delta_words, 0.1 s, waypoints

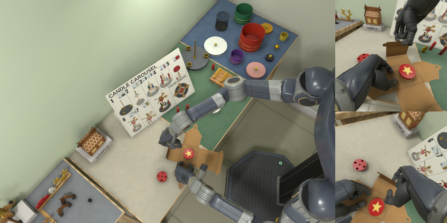R -42 1286 424, 30 93 -23, -91 35 22, 17, tips 17 27 106, 17 73 107, 6 43 74, -10 40 66, -21 39 59. L 17 1348 357, 15 76 63, 97 0 -23, 10, tips 15 -29 124, 15 -65 126, 6 -44 74, -10 -40 66, -21 -39 60. Base. Camera 1363, -5 90 43, 100 5 0

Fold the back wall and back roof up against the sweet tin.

R right 5 down 2 tipaway 1 tipright 1 open 1t500498500i500498500m500500500r500500500l500500500 L down 6 away 1 tipnear 1 tipleft 1 close 2t492498499i499500499m499500500r500500500l501500500 B500499500
